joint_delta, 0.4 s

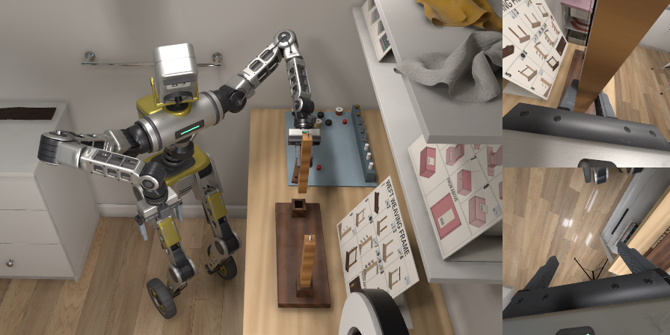R joints -24 129 35 112 -56 81 -140, 376 -275 288, 0 0 -100, 0 100 0, 110. L joints 11 117 -19 131 -41 13 -36, 422 260 273, 66 -52 -54, -62 -78 0, 30. Torso joints 402. Base. Camera 1310 -662 1437, -58 45 -68, 61 79 0

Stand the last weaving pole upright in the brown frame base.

R500499500500500500500500 L471487514508491460501470 B500500500
